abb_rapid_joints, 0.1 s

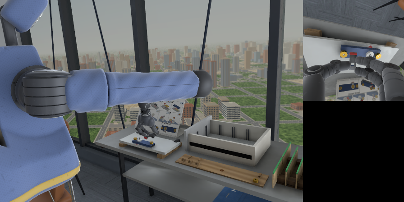R joints 85 17 -98 99 -60 -19 62, 771 167 112, 27 31 -91, -30 93 22, 11, tips 0 -19 159, 15 14 160, -15 14 160. Torso joints 741. Base. Camera -163 -959 684, 64 73 -23, 74 -67 -8
MoveAbsJ [85.2,16.5,-98.5,99.3,-60.2,-19.0,62.3], vmax, fine, tool0;
g_MoveTo 10.5;
Set_thumb [0.0,-19.1,159.0];
Set_index [15.2,13.9,160.2];
Set_middle [-15.2,14.0,160.1];
Set_torso [740.9];
Set_base [0.0,0.0,0.0];

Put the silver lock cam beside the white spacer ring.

MoveAbsJ [86.0,8.3,-97.8,90.2,-68.8,-12.0,68.6], vmax, fine, tool0;
g_MoveTo 0.0;
Set_thumb [0.0,-14.1,156.4];
Set_index [15.2,9.7,158.1];
Set_middle [-15.2,11.3,158.6];
Set_base [0.0,0.1,0.0];
